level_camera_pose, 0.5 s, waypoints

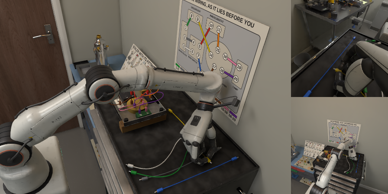R 239 734 570, 32 90 -29, -77 7 -63, 0, tips 24 52 154, 26 80 156, 9 61 97, -14 57 86, -30 57 78. Base. Camera 740, 0 60 80, 100 0 0
R560683392532590471423507437000t500500500i500500500m500500500r500500500l500500500 B500500500

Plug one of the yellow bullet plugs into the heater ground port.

R560678392532590472424507436000t501501499i500500499m500501498r500502498l500500498
